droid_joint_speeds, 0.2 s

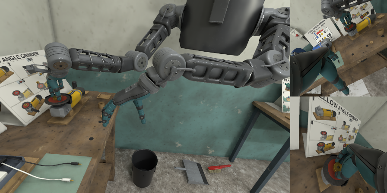R joints 38 12 17 61 -41 -100 86, 556 -555 131, -1 -4 -100, -40 -92 4, 30, tips 9 23 124, 25 65 125, 7 70 125, -10 40 61. L joints 56 -5 -63 59 53 -58 -10, 577 -175 164, 0 0 -100, -46 89 0, 96, tips 15 12 123, 21 -106 124, 4 -106 125, -13 -107 122. Torso joints 527. Base. Camera 890 15 427, -83 -35 -43, -43 90 10

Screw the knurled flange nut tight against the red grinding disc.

[-0.05, 0.00, -0.01, 0.12, 0.02, 0.01, -0.08, 0.59, 0.005, -0.035, 0.001, 0.000, 0.040, 0.001, 0.000, 0.038, 0.002, 0.000, 0.000, 0.005, 0.00, 0.00, 0.00, -0.01, 0.00, 0.00, 0.00, 0.00, 0.000, 0.000, 0.000, 0.000, 0.000, 0.000, 0.000, 0.000, 0.000, 0.000, 0.000, 0.000, 0.000, 0.000, 0.000, 0.00]
